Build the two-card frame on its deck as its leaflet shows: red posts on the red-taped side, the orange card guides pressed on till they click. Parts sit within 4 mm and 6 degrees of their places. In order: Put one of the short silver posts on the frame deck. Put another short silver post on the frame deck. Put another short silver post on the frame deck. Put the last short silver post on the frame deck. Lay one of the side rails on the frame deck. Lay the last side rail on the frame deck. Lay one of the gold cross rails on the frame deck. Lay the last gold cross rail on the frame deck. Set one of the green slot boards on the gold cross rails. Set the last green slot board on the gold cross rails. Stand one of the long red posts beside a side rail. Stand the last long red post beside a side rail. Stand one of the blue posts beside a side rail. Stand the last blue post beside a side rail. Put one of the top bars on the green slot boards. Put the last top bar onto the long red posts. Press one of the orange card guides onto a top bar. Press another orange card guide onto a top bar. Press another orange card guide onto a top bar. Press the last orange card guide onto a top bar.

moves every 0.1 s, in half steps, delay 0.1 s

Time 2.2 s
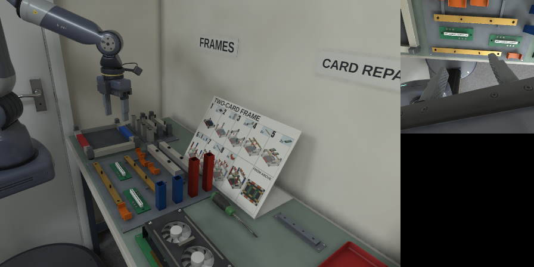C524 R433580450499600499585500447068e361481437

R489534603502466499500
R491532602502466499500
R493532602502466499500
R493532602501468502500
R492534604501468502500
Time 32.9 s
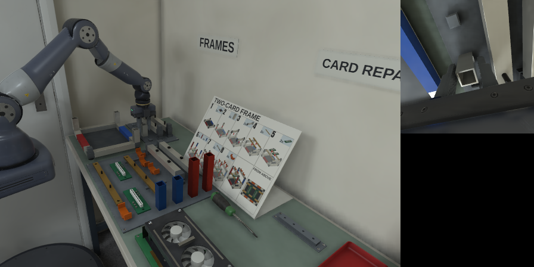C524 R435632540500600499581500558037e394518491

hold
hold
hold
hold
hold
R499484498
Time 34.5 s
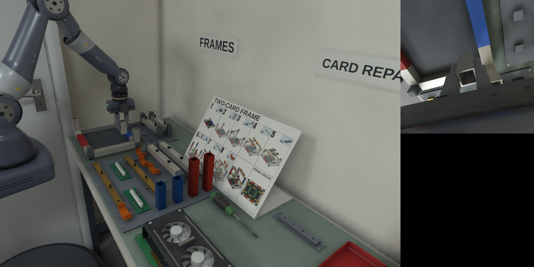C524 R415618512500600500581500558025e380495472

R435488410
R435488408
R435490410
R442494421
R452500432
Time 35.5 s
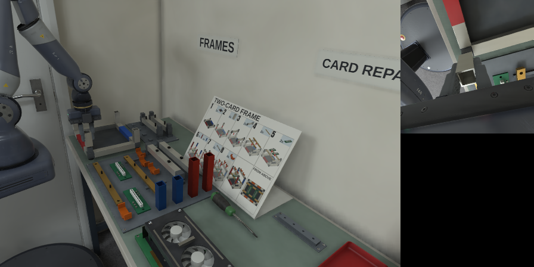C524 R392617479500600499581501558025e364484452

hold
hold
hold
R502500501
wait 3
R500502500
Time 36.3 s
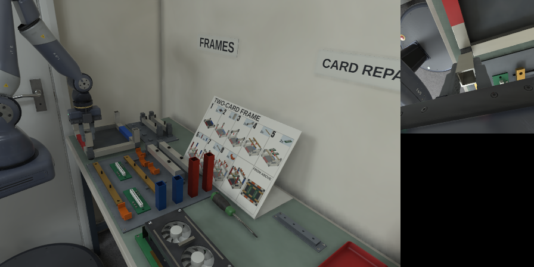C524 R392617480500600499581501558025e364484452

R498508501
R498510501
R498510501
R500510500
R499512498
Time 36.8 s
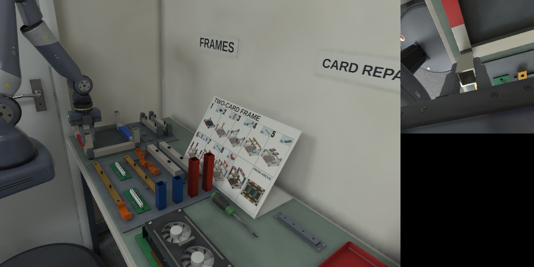C524 R392620480500600499581501558025e366484454

R499512498
R500512500
R500510500
R500510500
R500510500
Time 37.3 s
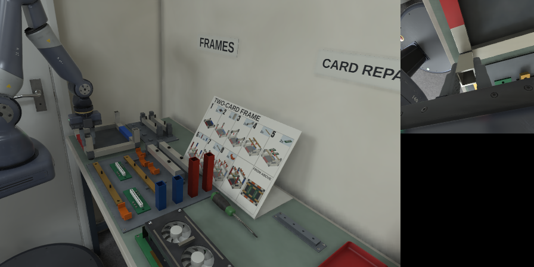C524 R392623480500600499581501558025e369486457

R500512500
R499512498
R500508500
R500506500
R500500500
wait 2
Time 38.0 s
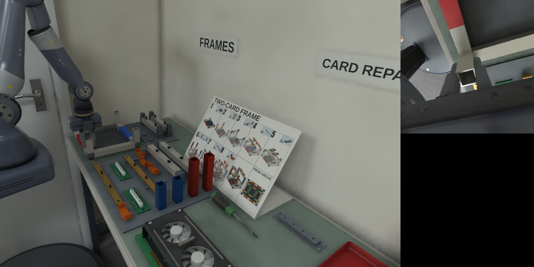C524 R392625480500600499581501558025e371487459

hold
hold
hold
R500500500500500500512
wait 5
R499486498
R500468500
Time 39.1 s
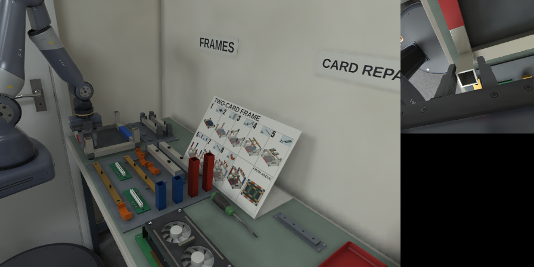C524 R392625480500600499581501558037e371487459

R502448501
R507438509
R520450528
R535470550
R548490570
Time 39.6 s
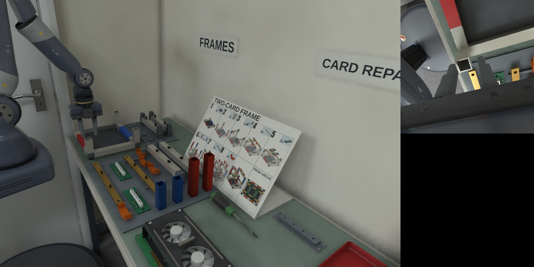C524 R394613483500600499581500558037e362483450

R557500584
R560508589
R561512591
R560512589
R560512589502498499500
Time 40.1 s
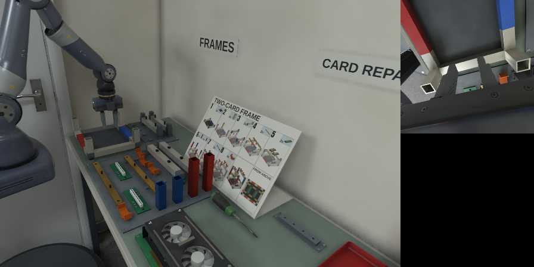C524 R409613505500600498581501558037e373489464

R560510589
R560510587
R560512589
R560512587
R560510587
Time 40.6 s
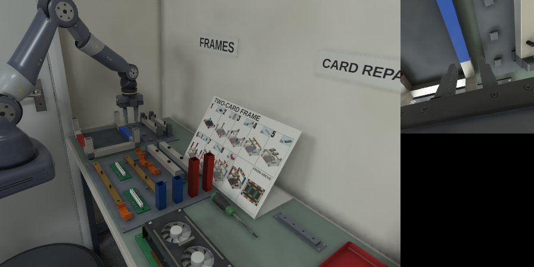C524 R425616529500600499581501559037e384502480

R558510588502500501500
R551514577
R545518564
R527518538
R514518519
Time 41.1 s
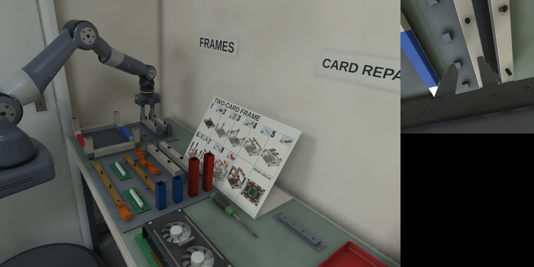C524 R439621551498600499581502559037e394521494

hold
R502502499
hold
hold
hold
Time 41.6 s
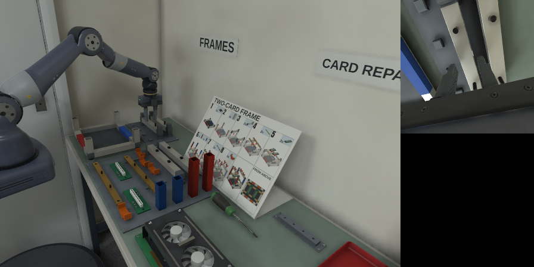C524 R441623554499600499581501559037e395524496

hold
hold
R499496498
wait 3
R499508496499502498500
R501518496
R499532496
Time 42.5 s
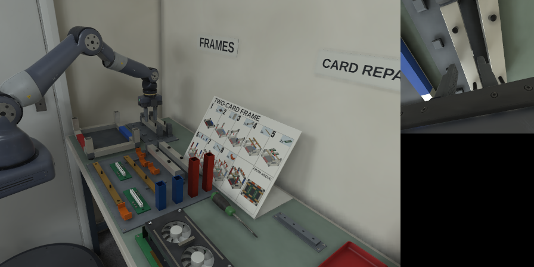C524 R441624553500600499581501558037e395524496

R499538498
R499532498
R499520498
R499510498
hold
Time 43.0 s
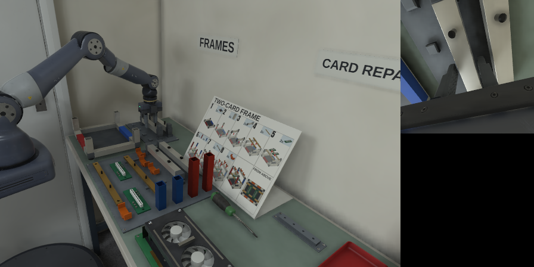C524 R441632553500600499581501558037e396528497

hold
R499496498500500500464
hold
hold
hold
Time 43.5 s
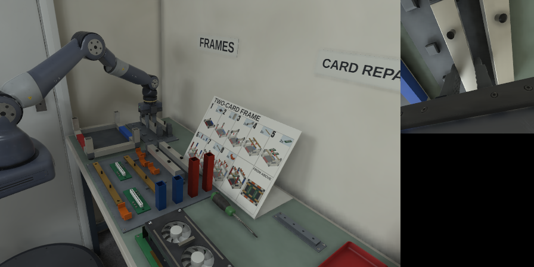C524 R441632553500600499581501558025e396528497

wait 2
R499486498
R498470499502502499500
R489456497502508499500
R478450496500514500500
R463458494498524501500
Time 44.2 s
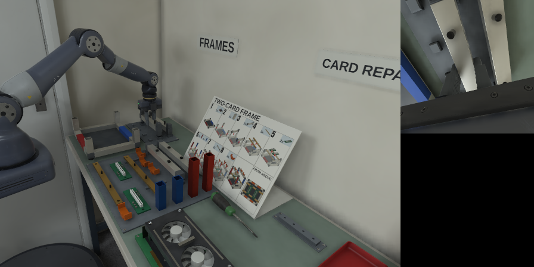C524 R440627553500600500583500556025e395525496

R452470493500532500500
R446478494500534500500
R444478493500536500500
R444480493500536500500
R444480493501538502500
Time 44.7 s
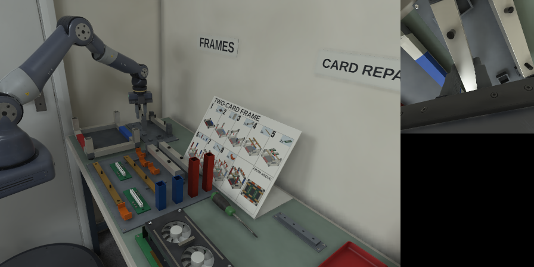C524 R428619552500600499595500531025e387515493

R446480492501536502500
R446478492500536500500
R444478493500536500500
R444480493500536500500
R446480492501536502500
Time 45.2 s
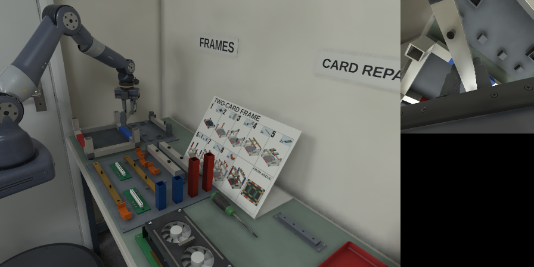C524 R413614551500600499600500496025e378507490

R446480492501536502500
R446480492500536500500
R446480492500536500500
R446478492500536500500
R446480492500536500500
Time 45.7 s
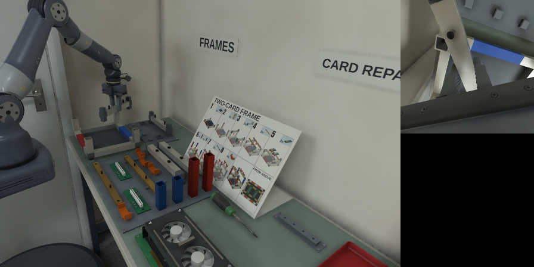C524 R398610549500600499593500463025e370501487

R446482492500536500500
R446484492501536502500
R446488492501536502500
R446492492500536500500
R453498495500532500500
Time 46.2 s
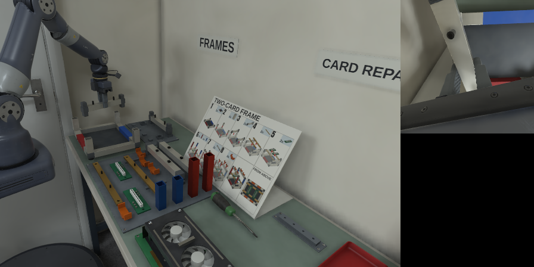C524 R385606548500600499577500436025e362496483

R459506495500528500500
R474512495501518502500
R484514496501510502500
R493508498500504500500
hold
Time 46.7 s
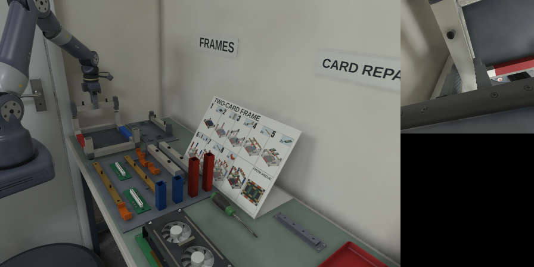C524 R374608547500600499559499419025e358495483

hold
R501498498
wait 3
R501498498
hold
hold
R501500498
R501506498
R501508496502502499500
R501508496
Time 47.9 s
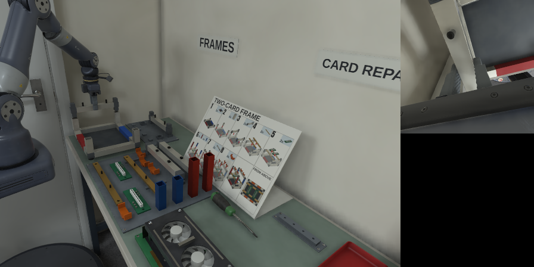C524 R374609547500600499558499419025e358496484

R501508498
R501510498
R501510498
R501508498
R499508498
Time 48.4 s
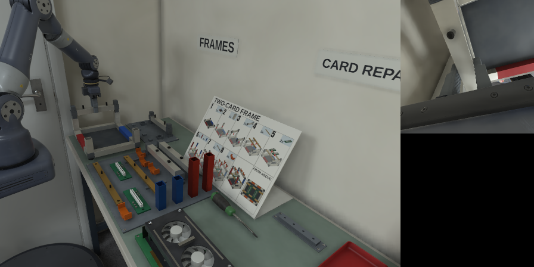C524 R374612547500600500558499418025e359497485

R499510498
R499510498
R501510498
R501508498
R501506498
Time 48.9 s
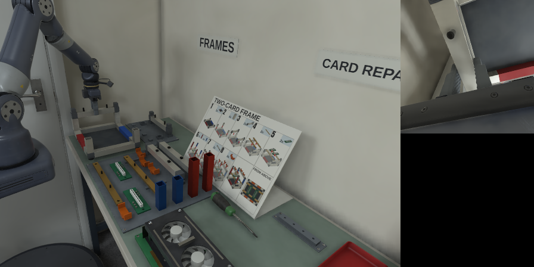C524 R374615547500600499558499418025e359498487

hold
hold
R501500498500500500512
R499498498
hold
R499496498
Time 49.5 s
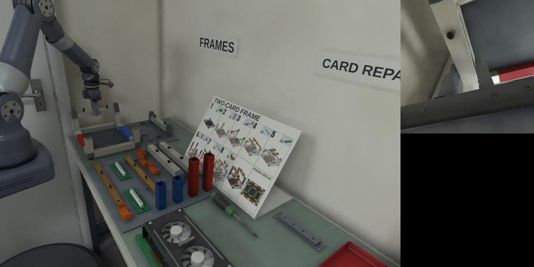C524 R374616547500600499558499418034e359498487

hold
R501498498
hold
hold
R499484498
R501468498500498500500
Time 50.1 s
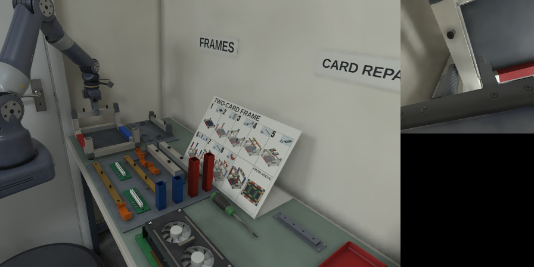C524 R374615546500600499558499418037e359498487

R510450499502494499500
R521442502500488500500
R539448506500478500500
R554462508500470500500
R560474508500466500500
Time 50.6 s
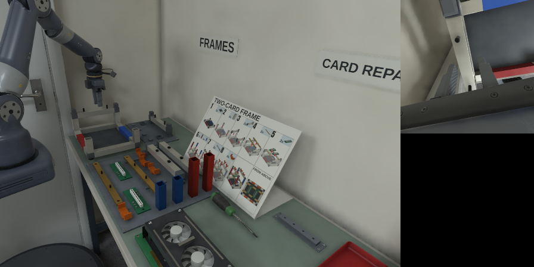C524 R380603548500600500567500426037e360495482

R565480511500462500500
R565488511500462500500
R565494509500462500500
R565498509500462500500
R565500511499462498500
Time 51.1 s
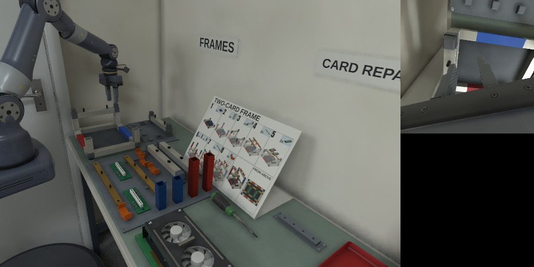C524 R398599551499600499589500454037e367497484

R565508511501462498500
R563516509502462499500
R563522509500464500500
R565526511500464500500
R565528509500462500500
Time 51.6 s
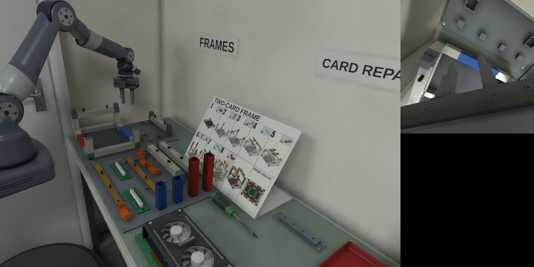C524 R415603554499600499599501487037e377504489

R565526509502462499500
R565526511501462498500
R563526509501462498500
R563528509500464500500
R563526509500464500500
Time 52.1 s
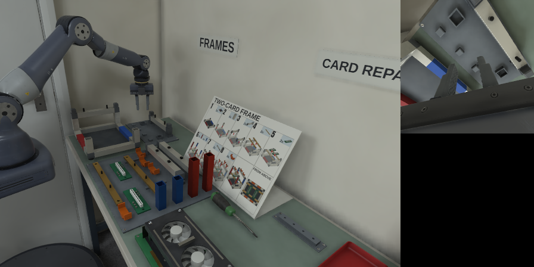C524 R432611557499600499597501522037e387516494

R563526509500462500500
R563526509501462498500
R557528509501468498500
R546530508502474499500
R532530503500482500500
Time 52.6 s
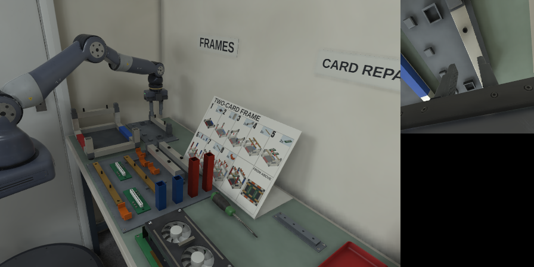C524 R449619561500600499585501552037e397531498

R517524501500490500500
R506512500
hold
hold
hold
hold
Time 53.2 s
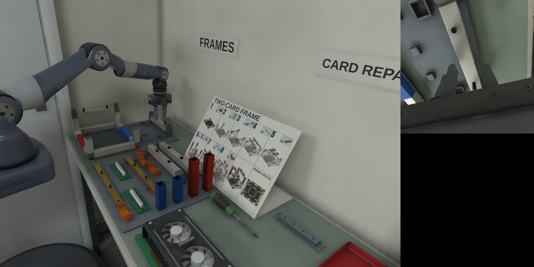C524 R452623561499600499582501558037e401538500

R498498499500498500500
hold
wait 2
R499506496
R499516496501502498500
R499530496
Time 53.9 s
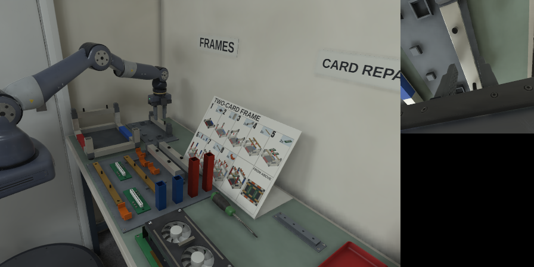C524 R452624561499600499581501558037e400538500

R499536498
R499532498
R499520498
R499508498
hold
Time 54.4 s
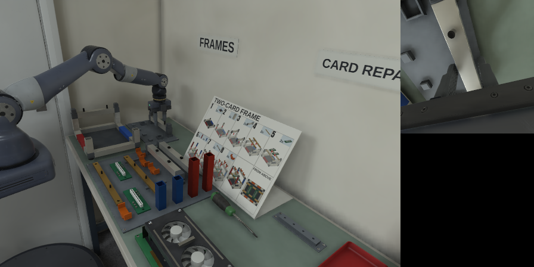C524 R452632561500600500582500558037e401541501

hold
R499498498500500500463
hold
hold
hold
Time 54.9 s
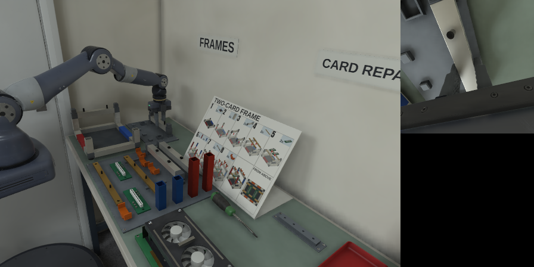C524 R452632561500600500582500558025e401541501

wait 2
R499484498
R499468496500502500500
R494448487500508500500
R487438475500514500500
R477438463500524500500
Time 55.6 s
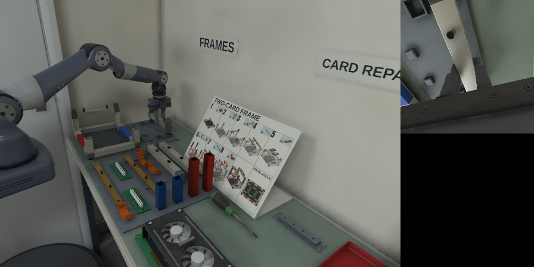C524 R451627560500600499583500556025e400537499

R470444450501532502500
R467450443501536502500
R467450443498536501500
R465450443498536501500
R465454443500536500500
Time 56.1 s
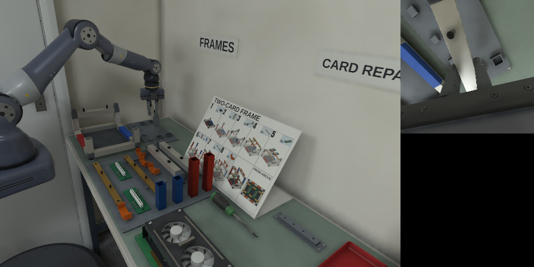C524 R444612548500600500595500530025e394517490

R467464443500538500500
R465476443498538501500
R466486445501536502500
R465492443501536502500
R467496443500536500500
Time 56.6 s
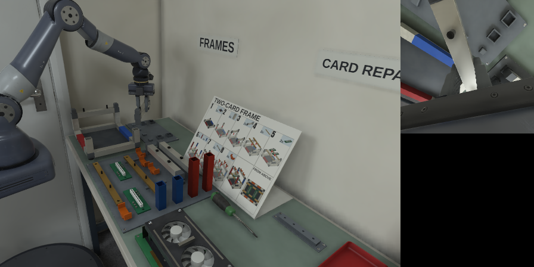C524 R435604533500600499600500495025e386502479

R468500445498536501500
R467498443500536500500
R465498443500536500500
R466498445500536500500
R468498445500536500500
